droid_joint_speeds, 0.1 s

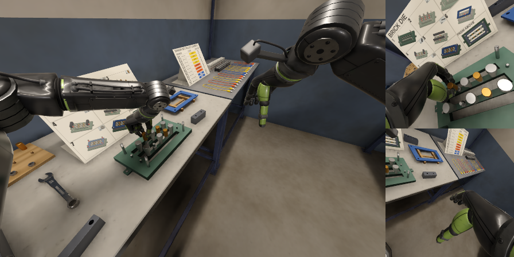R joints 111 48 -73 112 81 -98 62, 457 -183 230, 0 0 -100, 100 0 0, 96, tips 15 -12 123, 21 106 124, 4 106 125, -13 107 122, -28 104 102. L joints 115 26 -115 94 82 -100 127, 526 195 83, 1 3 -100, -42 -91 -3, 11, tips 15 -33 124, 23 -59 125, 6 -60 125, -10 -43 56, -22 -42 51. Torso joints 311. Base. Camera 109 -1 442, 78 0 -62, 0 -100 0

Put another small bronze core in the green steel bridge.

[0.00, 0.00, 0.00, 0.00, 0.00, 0.00, 0.00, 0.00, 0.000, 0.000, 0.000, 0.000, 0.000, 0.000, 0.000, 0.000, 0.000, 0.000, 0.000, 0.000, 0.000, 0.000, 0.000, -0.09, 0.00, -0.03, 0.02, -0.07, 0.05, 0.06, 1.00, 0.000, 0.000, 0.000, 0.000, 0.000, 0.000, 0.000, 0.000, 0.000, 0.000, 0.000, 0.000, 0.000, 0.000, 0.000, 0.000, 0.000, 0.000, 0.00]
